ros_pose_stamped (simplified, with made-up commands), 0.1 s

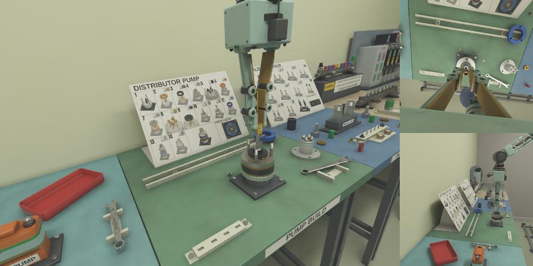R 638 -417 188, 0 0 -100, -78 -63 0, 17. Base. Camera 695 54 344, 17 -91 -37, -99 -15 -9
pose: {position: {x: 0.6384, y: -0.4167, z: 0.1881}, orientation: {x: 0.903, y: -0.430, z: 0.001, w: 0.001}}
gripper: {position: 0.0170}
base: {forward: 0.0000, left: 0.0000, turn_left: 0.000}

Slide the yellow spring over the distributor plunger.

pose: {position: {x: 0.6384, y: -0.4166, z: 0.1836}, orientation: {x: 0.903, y: -0.430, z: 0.002, w: 0.001}}
gripper: {position: 0.0139}
base: {forward: 0.0000, left: 0.0001, turn_left: 0.000}
